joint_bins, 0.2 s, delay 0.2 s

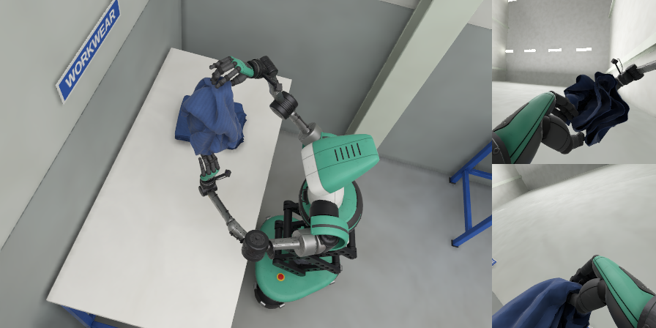R joints 136 15 -42 51 74 -46 7, 558 -36 1622, 73 61 -31, 24 20 95, 6, tips 15 32 125, 20 53 126, 1 51 127, -13 49 123, -28 89 109. L joints 109 22 -106 78 101 96 -4, 581 9 1299, 44 -50 74, 48 -57 -67, 33, tips 15 -23 124, 21 -71 125, 4 -72 125, -12 -72 122, -27 -74 110. Torso joints 194. Base. Camera 509 869 2623, -6 -53 -85, -99 -9 12

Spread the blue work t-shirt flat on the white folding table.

128 128 128 128 128 128 128 0 128 128 128 128 128 128 128 128 128 128 128 128 128 128 128 130 127 131 126 129 124 128 90 128 128 128 128 128 128 128 128 128 128 128 128 128 128 128 128 128 128 128
